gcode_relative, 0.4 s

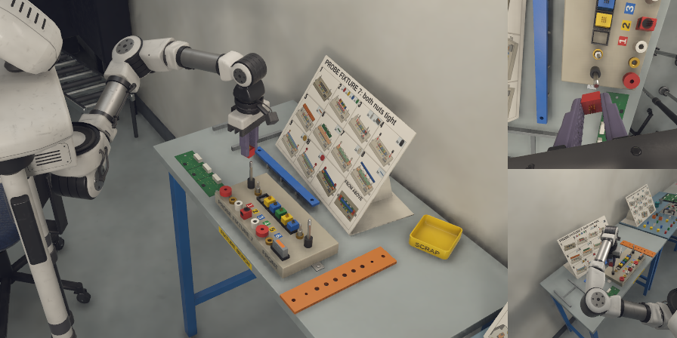R 661 -27 149, 0 1 -100, -86 -51 0, 23. Base. Camera 178 -1259 1097, 30 74 -61, 93 -37 0

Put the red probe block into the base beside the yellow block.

G91 G1 X7.5 Y-63.1 Z-37.1 A-0.2 B-0.1 C-15.6 S0.0
